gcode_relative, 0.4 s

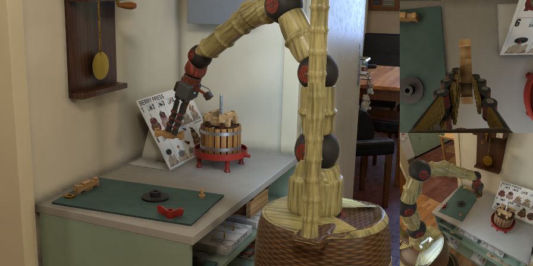R 624 -150 208, 35 4 -93, 10 -99 -1, 19. Base. Camera -570 1663 715, 50 -83 -24, -86 -52 0

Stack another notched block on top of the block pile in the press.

G91 G1 X-20.7 Y-98.5 Z40.8 A0.2 B-0.3 C-2.2 S0.4
